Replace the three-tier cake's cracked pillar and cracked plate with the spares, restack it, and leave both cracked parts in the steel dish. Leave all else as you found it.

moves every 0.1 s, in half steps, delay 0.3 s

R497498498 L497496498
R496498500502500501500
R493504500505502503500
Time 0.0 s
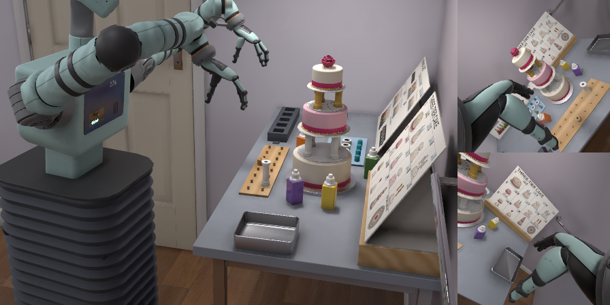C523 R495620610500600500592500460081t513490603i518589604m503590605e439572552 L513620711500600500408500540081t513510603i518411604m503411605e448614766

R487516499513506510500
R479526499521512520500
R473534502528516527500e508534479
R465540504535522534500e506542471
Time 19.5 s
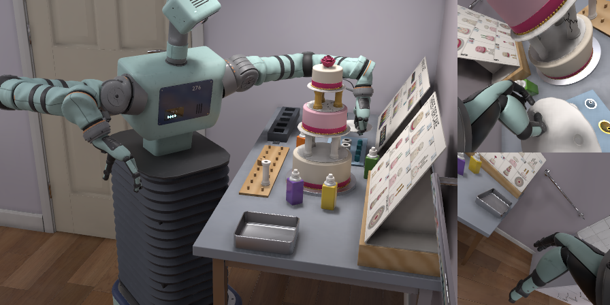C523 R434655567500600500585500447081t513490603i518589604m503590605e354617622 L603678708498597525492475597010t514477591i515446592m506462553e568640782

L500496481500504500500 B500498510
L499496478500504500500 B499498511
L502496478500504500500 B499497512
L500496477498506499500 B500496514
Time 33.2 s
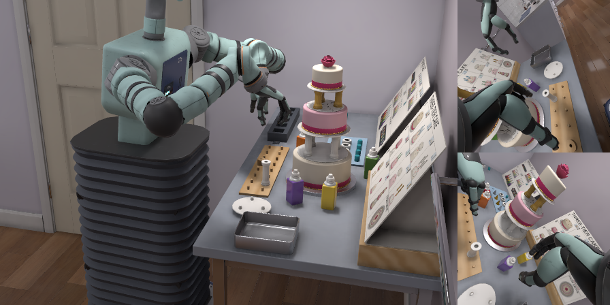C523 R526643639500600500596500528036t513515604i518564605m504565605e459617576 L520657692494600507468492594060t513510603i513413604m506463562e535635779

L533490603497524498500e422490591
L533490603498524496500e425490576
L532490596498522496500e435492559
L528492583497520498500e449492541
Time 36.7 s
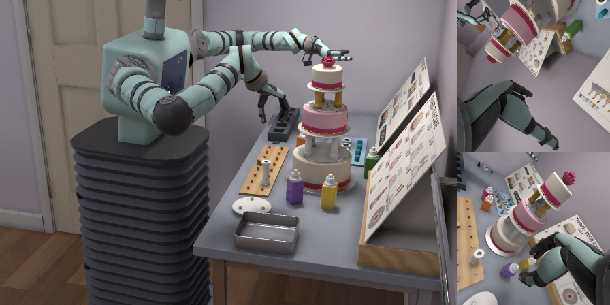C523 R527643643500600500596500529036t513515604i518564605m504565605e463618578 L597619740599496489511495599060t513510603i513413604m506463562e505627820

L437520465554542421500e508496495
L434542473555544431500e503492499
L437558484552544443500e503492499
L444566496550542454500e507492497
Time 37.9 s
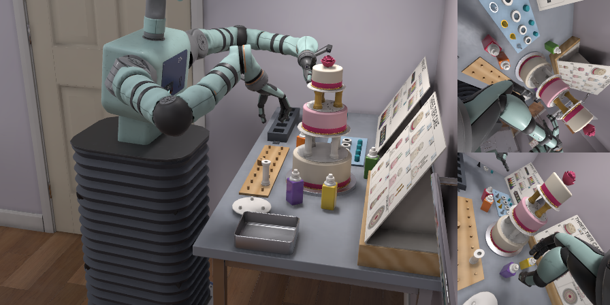C523 R527643643500600500596500529036t513515604i518564605m504565605e463618578 L566636731493470405505405530060t513510603i513413604m506463562e506623820

hold
hold
hold
hold
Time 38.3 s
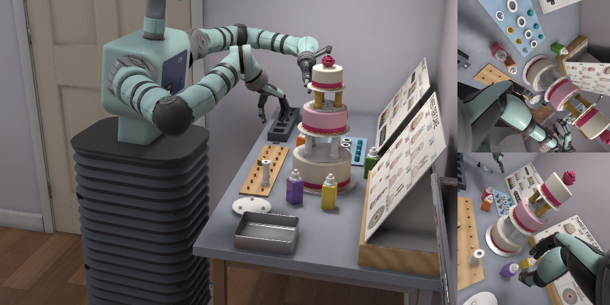C523 R527643643500600500596500529036t513515604i518564605m504565605e463618578 L564639732488476404503403524060t513510603i513413604m506463562e506622820

Li501498499m500501502
Li502498500m499499514
Li504498500m498487532
Li504498500m498460540
Li503499500m499450530
Lm500458513
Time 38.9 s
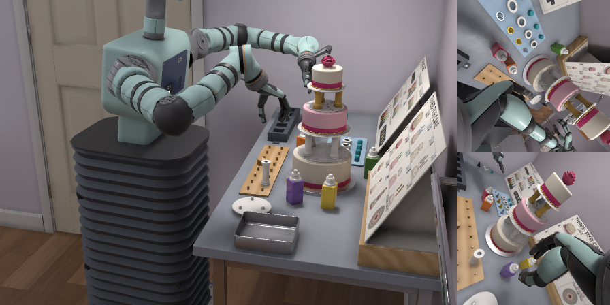C523 R527643643500600500596500529036t513515604i518564605m504565605e463618578 L564639732488476404503403524060t513510603i514413605m505464569e506621820

Lm500480501
Lm500492499
hold
L501500494500502500500
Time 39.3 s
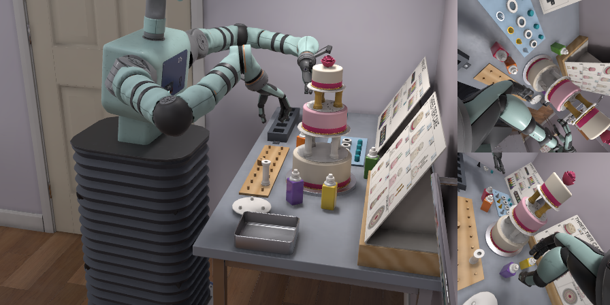C523 R527643643500600500596500529036t513515604i518564605m504565605e463618578 L564639732488476404503403524081t513510603i517411604m504415606e506621820

L508504486500504500500m500499500
L520514472500508500500
L532524456498512499500
L542530444498516499500
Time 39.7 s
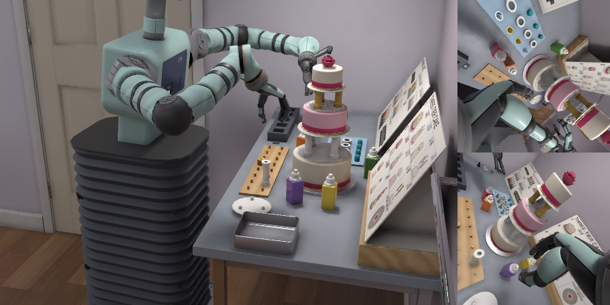C523 R527643643500600500596500529036t513515604i518564605m504565605e463618578 L565639732486476404504403524081t513510603i517411604m503411605e507622819

L550534435501520498500
L547536428503520499500
L542534425500518500500
L525526426501512498500
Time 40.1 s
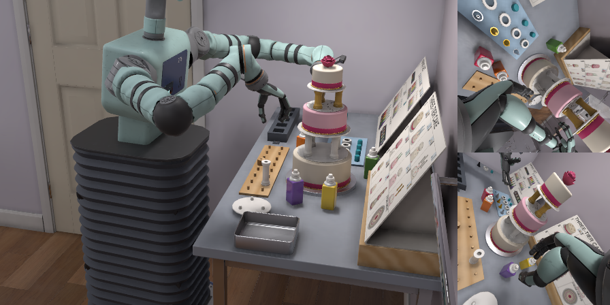C523 R527643644500600499596500529036t513515604i518564605m504565605e463618578 L573646722476475406506403524081t513510603i517411604m503411605e518630809

L505514428501508498500
L494506445
L491500466
L492498483
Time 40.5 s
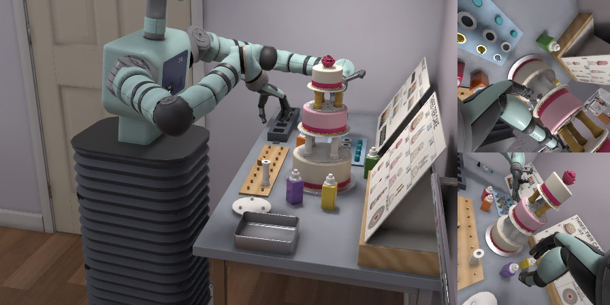C523 R527643643500600500596500529036t513515604i518564605m504565605e463618578 L581653706464475410509403523081t513510603i517411604m503411605e531635788

hold
hold
L492498490
L487496475
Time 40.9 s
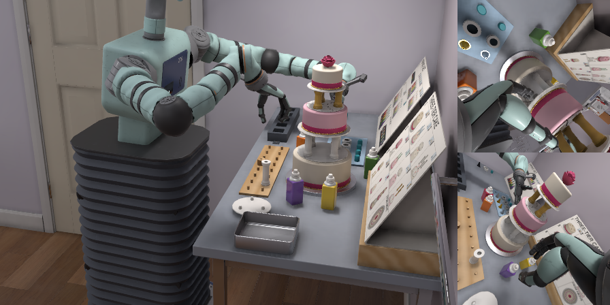C523 R527643643500600500596500529036t513515604i518564605m504565605e463618578 L579653699463475410509403523081t513510603i517411604m503411605e533637783

L482496465
L480496460
L483498463
L486498473t500498501i500503501m500503500
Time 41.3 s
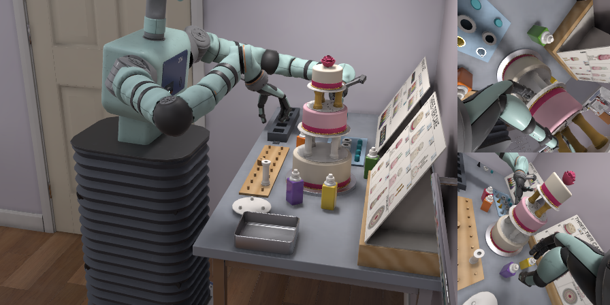C523 R527643643500600500596500529036t513515604i518564605m504565605e463618578 L578654695463475410509403523081t513510603i517411604m503411605e533637782

L491496485t500492501i500508501m500508500
L494496494t500489501i500511501m500512500
Lt500488501i500511500m500512500
Li500498500m500499500
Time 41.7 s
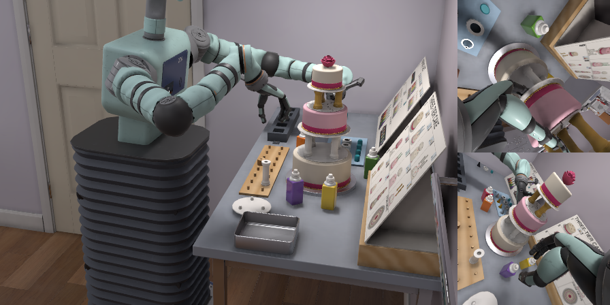C523 R527643643500600500596500529036t513515604i518564605m504565605e463618578 L575654688463475410509403523081t513510604i517412605m503412605e533639779

Lt500493502i500506501m500503500
Lt500483502i500515502m500508500
Lt500474501i500524500m500513499
Lm500512500
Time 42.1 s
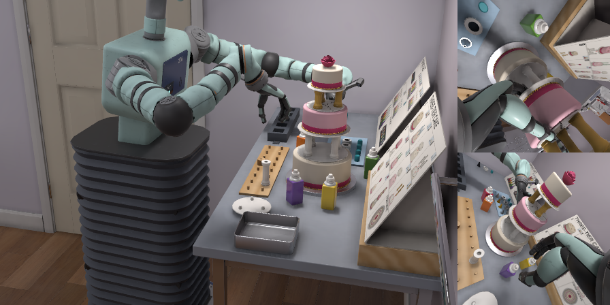C523 R527643643500600500596500529036t513515604i518564605m504565605e463618578 L575654688463475410509403523071t513501605i517417605m503418605e533639779

Lt501472500m500512499
hold
hold
Li499522500
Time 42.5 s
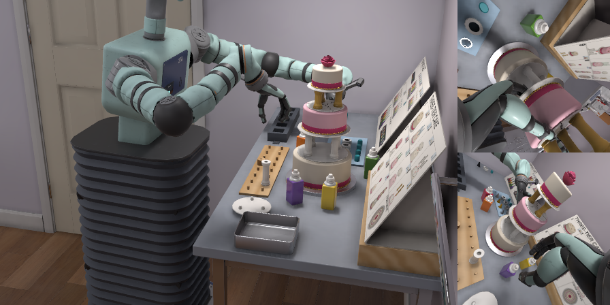C523 R527643643500600500596500529036t513515604i518564605m504565605e463618578 L575654688463476410509403523068t513501606i518420606m503420605e533639779

hold
L496494500
hold
hold
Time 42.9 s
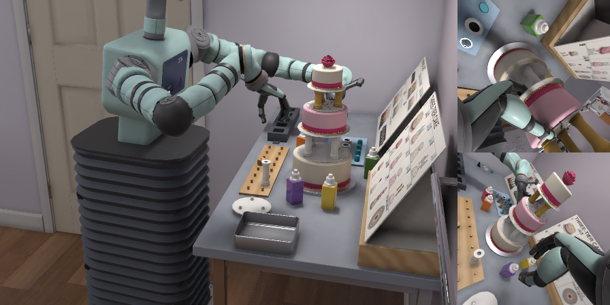C523 R527643643500600500596500529036t513515604i518564605m504565605e463618578 L575654688463476410509403523068t513500606i518420606m503420605e533639779

L496490500
L496484500496502502500
L496482500
L496482500494500501500t500475500i500524500m500514500
L496484500
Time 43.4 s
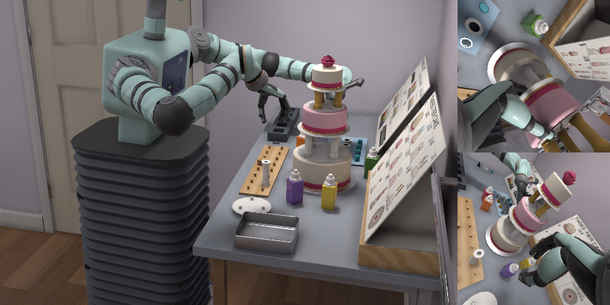C523 R527643643500600500596500529036t513515604i518564605m504565605e463618578 L575654688463476410509403523068t513500606i517420606m503419605e533639779

hold
hold
hold
L496480500
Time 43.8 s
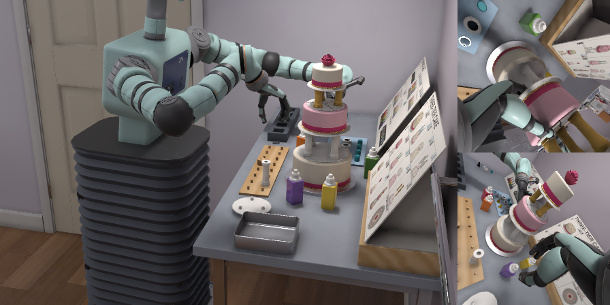C523 R527643643500600500596500529036t513515604i518564605m504565605e463618578 L575652688463474411510403524068t513498606i518418605m503417605e533639779

R499498502 L495468504
R504498509 L500462519494500501500
R511502521500498500500 L506470536
R527506540500496500500 L511482559t502477500i499526500m500516500
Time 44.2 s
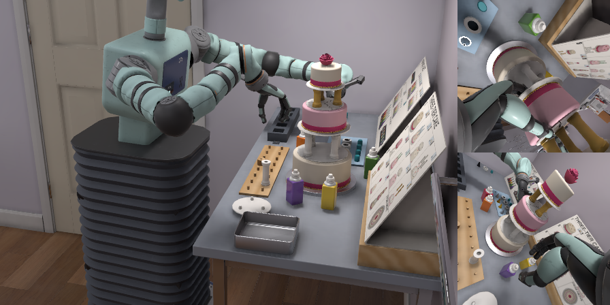C523 R527643643500600500596500529036t513515604i518564605m504565605e463618578 L575651688463474411510403524068t512498606i518418605m503417605e533638780

R541510559501494498500 L516492576496500502500
R552514572501494498500 L517494582
R557514578500494500500 L516496581
R561512580499492497500 L516494581
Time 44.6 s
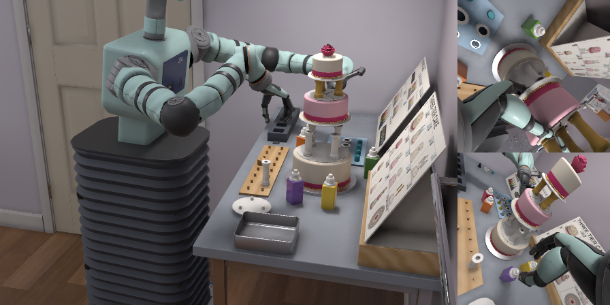C523 R531645648499600500595501530036t513515604i518564605m504565605e469619581 L577646695463474411509403524068t512498606i518418605m503417605e533635784

R559514579500492496500 L514494579
R557516578501492498500e555526582 L513494577
R556518577501492498500 L512494571
R550518571502494497500 L509492553
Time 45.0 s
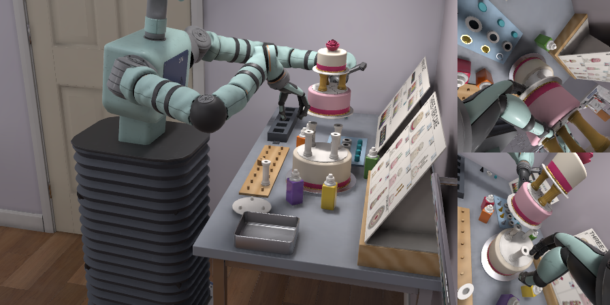C523 R545648664499600499594501535036t513515604i518564605m504565605e484622595 L582646714463474411510404524068t513498606i517418605m503418605e531632790

R541518563502496497500 L503492533t499477500
R526516545500496496500 L497490512
R513510525
R504502509501498498500 L492492495
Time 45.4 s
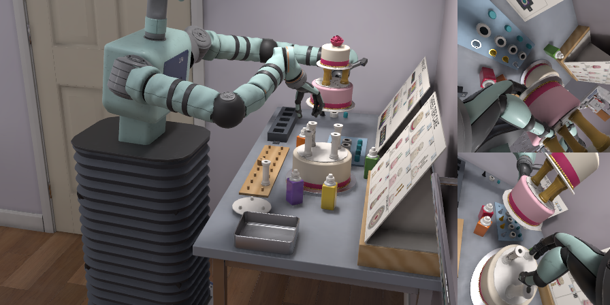C523 R558653681499600499591502541037t513515604i518564605m504565605e495625612 L586647730463474411510404524068t514498606i517418605m503418605e530629792

hold
R496496500 L492492497494500501500
Lt499478500i500527500m501516500
hold
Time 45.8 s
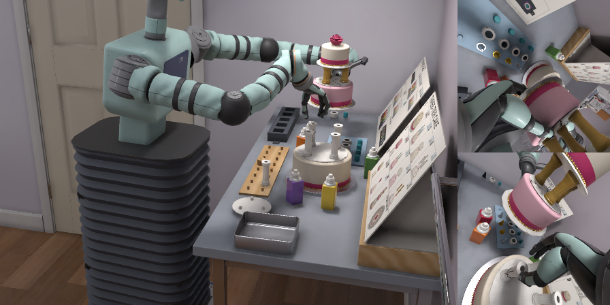C523 R563656688499600499590501543037t513515604i518564605m504565605e498627619 L586647732463474411510404524068t513498606i517418605m503418605e530628792

hold
L492490495496500502500
R495494497
L492492495
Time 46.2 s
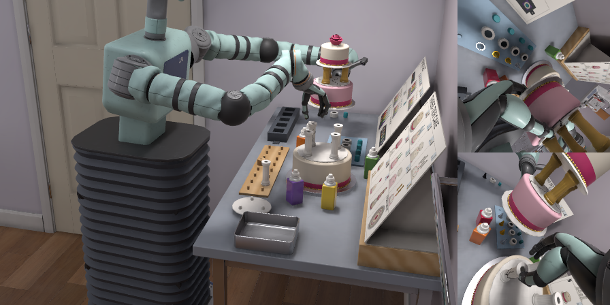C523 R563656688500600500590501543037t513515604i518564605m504565605e498627620 L586647732463473411510404525068t513498606i518418605m504418605e530629792

hold
R494496499
hold
hold
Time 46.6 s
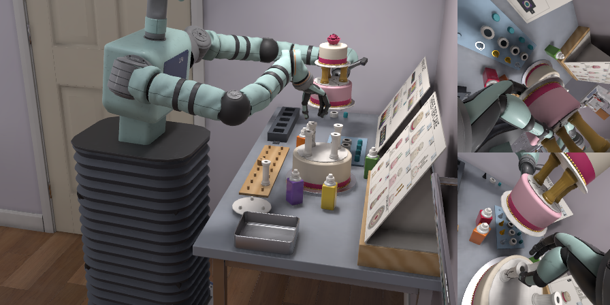C523 R563656688500600500590500543037t513515604i518564605m504565605e498627619 L586647731463473411511404525068t512498606i518418605m504417605e530629792

hold
hold
hold
hold
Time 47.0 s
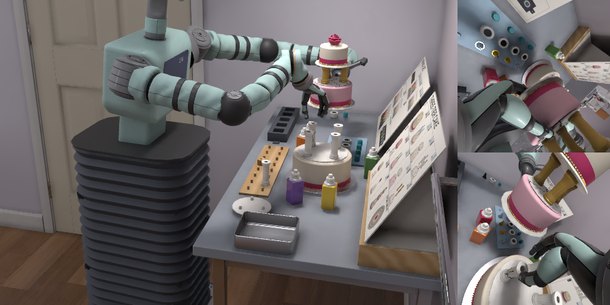C523 R562656688500600500590500543037t513515604i518564605m504565605e498627619 L586647731463473411511404525068t512498606i518418605m504417605e530629792

hold
R496504500
R494514499 Lt501479501i499527500
R493528496
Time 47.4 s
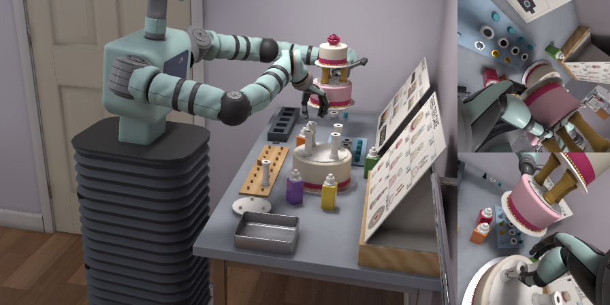C523 R562656688500600500590500543037t513515604i518564605m504565605e498627619 L586647731463473411510404525068t512498606i518418605m504417605e530629792

R493536496t500502500i500497500m500498500
R495530497t500508500i500492500m500492500
R494518499t500512500i500488500m500489500
R494508499t500511500i500488500m500489500
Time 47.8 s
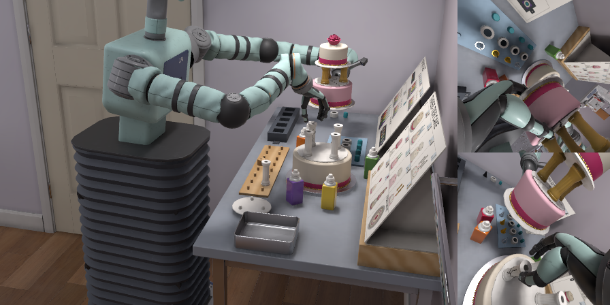C523 R562660688500600500590500543037t513515604i518564605m504565605e497629619 L586647731463473411510404525069t512499606i518418605m504418605e530629792

Rt500508500i500494500m500492500
Rt500502499i500498499m500499500
Rt501506498i500497498m500500499
Rt501509497i500495498m500499499
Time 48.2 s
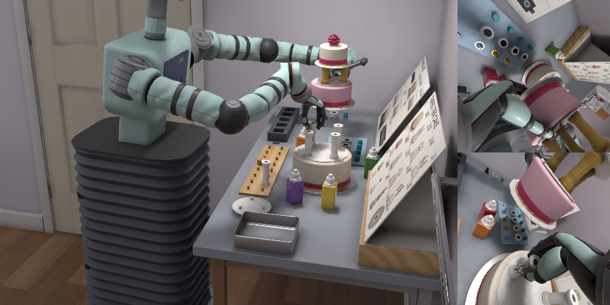C523 R562665688500600500590500543017t513525604i518554605m504555605e496633619 L586647731463473411510404525069t512499606i518418605m504418605e530629792

Rt501508498i500496499m500498499
Ri500496499m500497499
Rt500504499 Lt502479501
R497494498
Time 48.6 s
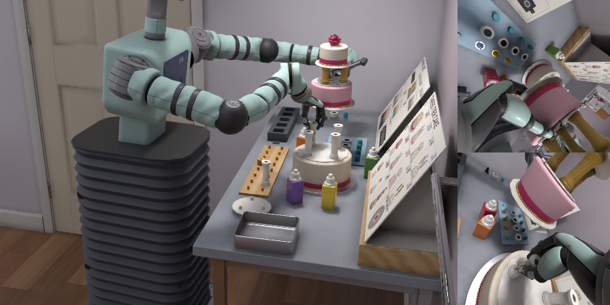C523 R562665688500600500590500543014t513526604i518552605m503554605e496633619 L586647731463473411511404525069t513499606i518418605m504418605e530629792

R497484498
R494472499
R489468495
R483470489
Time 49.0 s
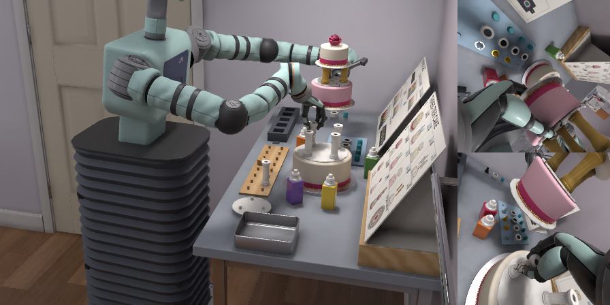C523 R562665688500600500590500543014t513526604i518551605m503554605e496633619 L586647731463473411510404525069t514499606i518418605m504418605e530629792

R465472473
R445474456 Lt498478500i499528500
R430478442t500507498m500497499
R422482432t500508498i499496499 L492490497
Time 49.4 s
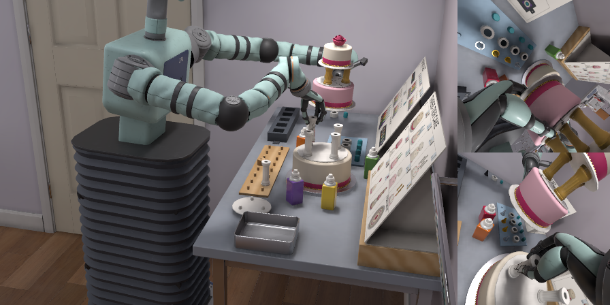C523 R560660687500600500590500543014t513526604i518551605m503554605e496630617 L586647731463473411511404525069t515499606i517418605m504418605e530629792

R420486424t500509498i499495499m500496499
R425490420
R430494416 Lt497478500
R434498414
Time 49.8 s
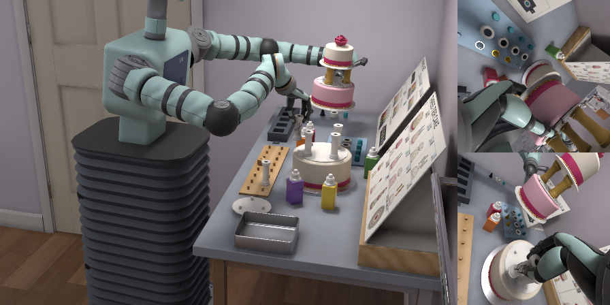C523 R547656675501600500590499543013t513526604i518551605m503554605e489628602 L586647731463473411511404525068t515499606i517418605m503419605e530629792

R438504410e414506434
R442508407
R449512404 Lt497478500
R454516403
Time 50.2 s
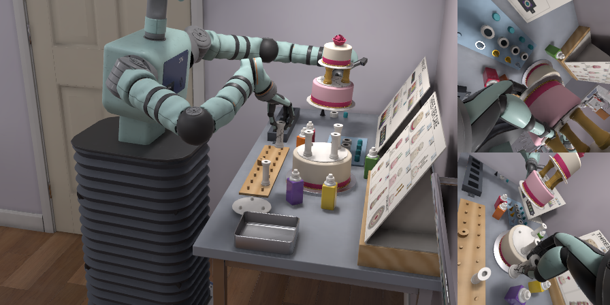C523 R532655657501600500590499543013t512527604i518551605m503554605e473627585 L586647731463473411511404525068t514499606i517418605m503419605e530629792

R458520401
R461522400
R465524401
R470526401
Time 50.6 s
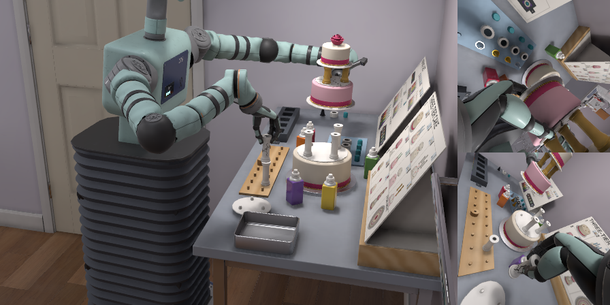C523 R521658637500600500590500543013t512527604i518551605m503554605e450627573 L586647731463473411511404525068t513499606i517419605m503419605e530629792

R471530402e429486496
R471532402e439490500
R471532402
R472532405
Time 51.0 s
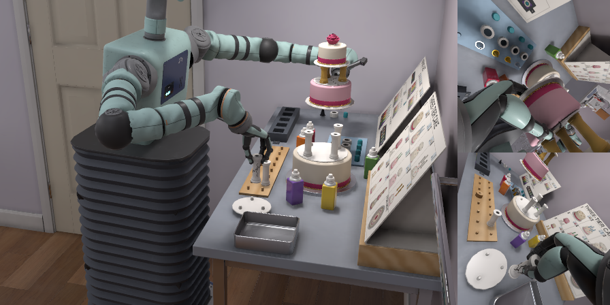C523 R514664615500600500590500543013t512527604i518551605m503554605e429622569 L586647731463473411510404525068t511500606i517419605m504419605e530629792

R475530411 Lt502477501i500526500
R476526421
R480518445 Lt503477501
R487512468
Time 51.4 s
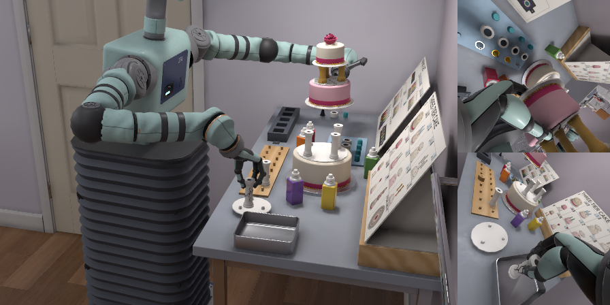C523 R508672594500600500590500543013t512527604i518551605m503554605e416618569 L586647731463473411510404525068t510500606i517420606m504419605e530629792

R492504486
Lt504477501i498526499m499515500
hold
Rt501506498i500497499
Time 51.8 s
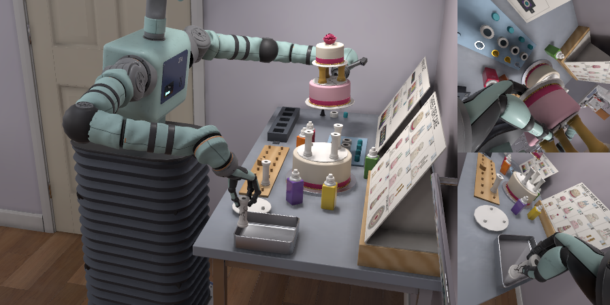C523 R505677581500600500590500543013t512527604i518551605m503554605e413619570 L586647731463473411510404525068t511500606i518420606m504418605e530629792

hold
R496496500
hold
hold
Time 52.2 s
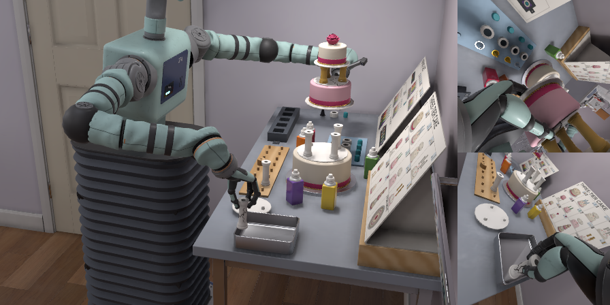C523 R505677581500600500590500543013t512527604i518551605m503554605e412619570 L586647731463473411510404525068t513500606i517419606m503419606e530629792

hold
hold
Lt496477500m501513499
hold
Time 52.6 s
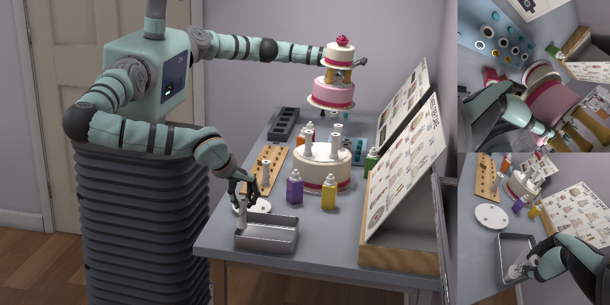C523 R505677580500600500590500543013t513526604i518551605m503553605e412619570 L586647731463473411511404525068t516500606i516419605m503419606e530629792

hold
Lt494477500i501528500
L494492499494500499500
hold
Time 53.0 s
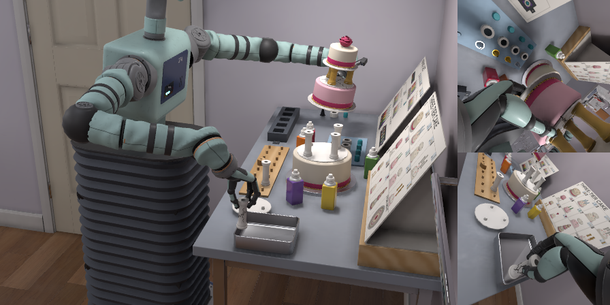C523 R505677580500600500590500543013t513526604i518551605m503553605e412619570 L586647731463473411511404525068t517499606i516418605m503419606e530629792

hold
hold
hold
hold
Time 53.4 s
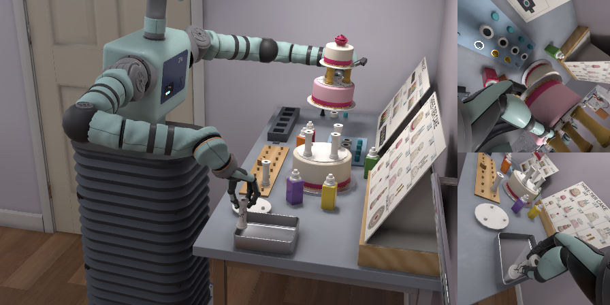C523 R505677580500600500590500543013t513526604i518551605m503553605e412619570 L586647731463472411510404526068t514499606i517418605m503419606e530629792

L496492500496500502500
hold
hold
hold
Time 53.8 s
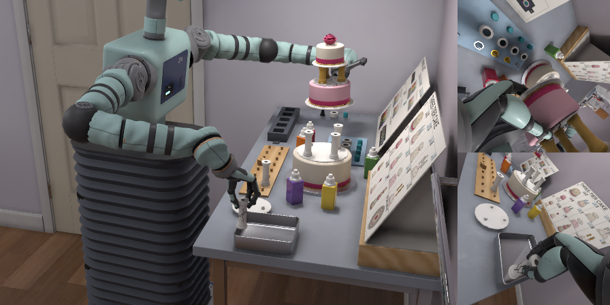C523 R505677580500600500590500543013t513526604i518551605m503553605e412619570 L586647731463472411510404526068t510499606i518419605m504417605e530629792

hold
Lt503478500i499527499m500516500
hold
Lt504478500
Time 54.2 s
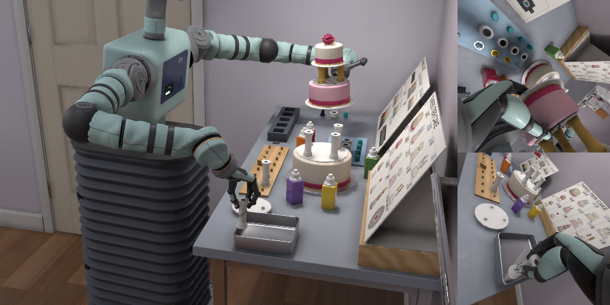C523 R505677580500600500590500543013t513526604i518551605m503553605e412619570 L586647731463472411510404526068t509499606i518419605m504417605e530629792

R496508500
R497520501 Lt505477501i499526500
R497536501
R497550498t500505499
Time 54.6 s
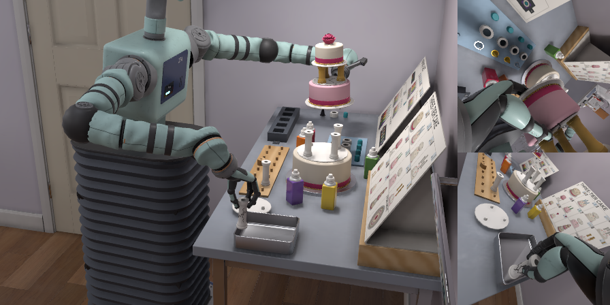C523 R505677580500600500590500543013t513526604i518551605m503553605e412619570 L586647731463472411510404526068t509499606i518419605m504418605e530629792

R497544498t500502500i500499500m500499500
R496526500t500499500i500501500m500501500
R496512502t500499500
Rt500498500i500502500m500502500
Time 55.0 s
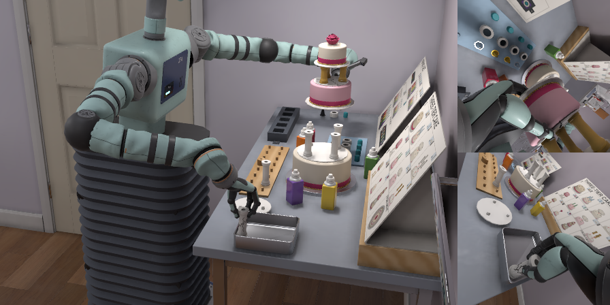C523 R505685580500600500590500543013t513526604i518551605m503553605e413625570 L586647731463472411510404526068t513499606i518419605m504418605e530629792

Rt500498500i500503500m500503500
Rt500496500i500505500m500505500
R496496500t500491500i500511500m500509500
Rm500507500
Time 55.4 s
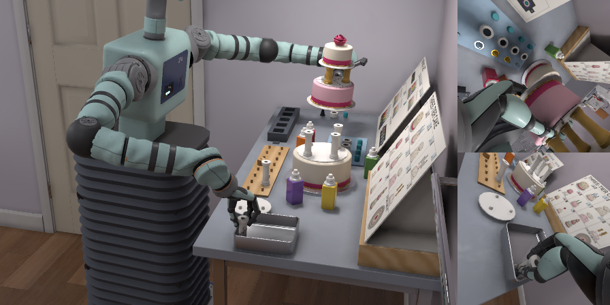C523 R505690580500600500590500543017t513524604i518552605m503555605e413628570 L586647731463472411510404526068t515499606i517418605m503419606e530629792

hold
Lt498477500m500514500
hold
hold
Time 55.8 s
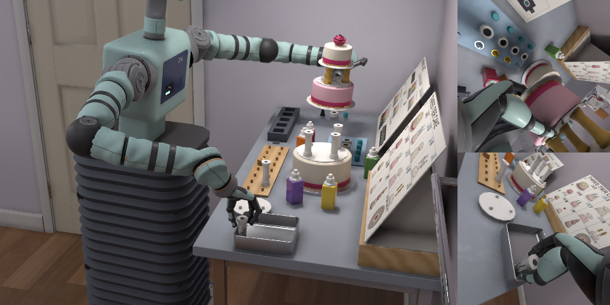C523 R505689580500600500590500543032t512517604i518561605m503562605e413628570 L586647731463472411511404526068t515499606i517418605m503419606e530629792

hold
R497498501 Lt497477500m501514500
hold
hold
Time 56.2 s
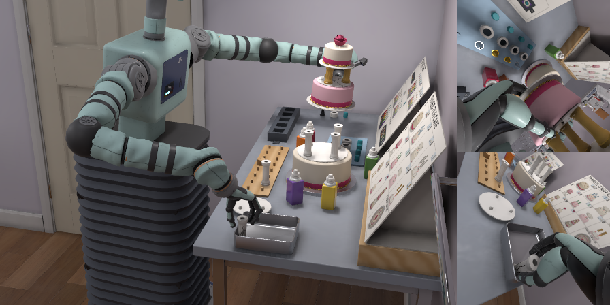C523 R505689580500600500590500543036t512515604i518564605m503564605e413628570 L586647731463472411511404526068t515499606i517418605m503418606e530629792

R497484501
R497470501
R496466502
R496468510
